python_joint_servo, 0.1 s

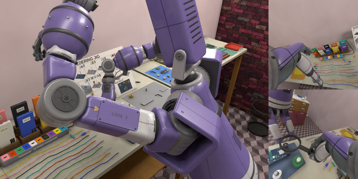R joints 108 57 -103 94 126 -68 -75, 419 -199 134, -14 -3 -99, -21 98 0, 10, tips 15 35 124, 25 63 126, 6 57 124, -10 43 56. L joints 138 34 -63 98 -97 111 -120, 465 111 539, 0 0 -100, -100 0 0, 96, tips 15 12 123, 21 -106 124, 4 -106 125, -13 -107 122. Torso joints 464. Base. Camera -5 725 877, 28 -81 -52, -94 -34 3
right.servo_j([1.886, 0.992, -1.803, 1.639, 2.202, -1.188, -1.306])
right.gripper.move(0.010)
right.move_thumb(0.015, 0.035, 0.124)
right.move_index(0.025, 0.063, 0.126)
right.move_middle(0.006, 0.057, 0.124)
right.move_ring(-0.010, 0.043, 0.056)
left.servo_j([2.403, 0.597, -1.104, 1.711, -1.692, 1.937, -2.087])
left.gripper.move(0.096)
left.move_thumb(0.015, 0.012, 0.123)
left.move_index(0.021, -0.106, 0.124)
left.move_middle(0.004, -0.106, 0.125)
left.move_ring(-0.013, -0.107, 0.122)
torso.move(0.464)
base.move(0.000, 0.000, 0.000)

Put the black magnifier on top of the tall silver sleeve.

right.servo_j([1.917, 1.128, -1.815, 1.710, 2.212, -1.159, -1.206])
right.gripper.move(0.000)
right.move_thumb(0.018, 0.053, 0.117)
right.move_index(0.022, 0.048, 0.121)
right.move_middle(0.006, 0.052, 0.122)
right.move_ring(-0.010, 0.042, 0.056)
left.servo_j([2.408, 0.595, -1.102, 1.708, -1.691, 1.940, -2.088])
torso.move(0.463)
